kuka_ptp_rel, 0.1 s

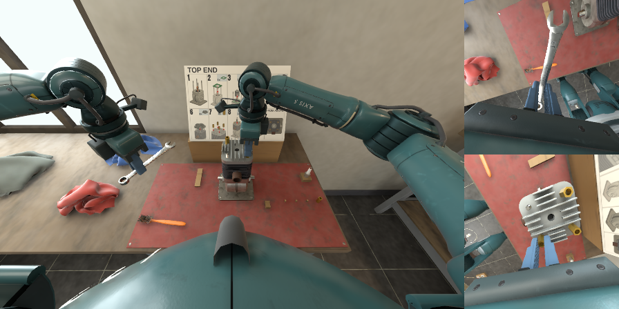R joints 82 21 -75 95 -97 103 170, 455 -50 256, 1 0 -100, 99 -13 1, 12. L joints 109 62 -99 126 -80 91 31, 360 239 287, 1 1 -100, -53 -85 -1, 12. Torso joints 449. Base. Head 0 46. Camera 110 0 592, 70 0 -72, 0 -100 0

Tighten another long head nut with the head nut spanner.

R: PTP_REL {A1 0.01, A2 -0.01, A3 -0.01, A4 -0.03, A5 0.01, A6 0.01, A7 0.17}
R: GRIP(26.9)
L: GRIP(0.0)
